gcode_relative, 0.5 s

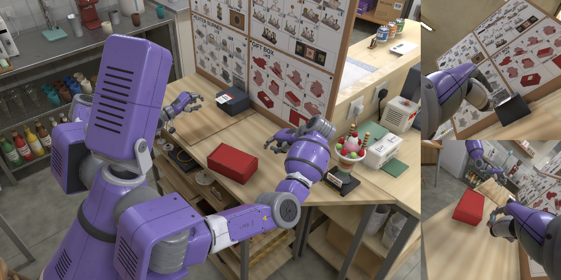R 622 -58 973, 0 9 -100, 3 100 9, 0, tips 32 78 94, 29 110 121, 5 40 64, -10 38 58. L 625 401 972, 88 -7 -47, -47 4 -88, 6, tips 15 -32 122, 16 -62 124, 6 -43 73, -10 -40 65. Base. Camera -83 -570 1800, 46 60 -66, 76 -65 -6

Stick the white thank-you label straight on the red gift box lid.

T2 G91 G1 X44.5 Y-0.6 Z-29.9 A0.2 B-0.4 C0.1 S12.6
T2 M100 (thumb) 0.1 0.6 0.4
T2 M100 (index) 0.2 0.1 -0.5
T2 M100 (middle) 0.1 0.6 0.1
T2 M100 (ring) 0.0 0.0 0.8
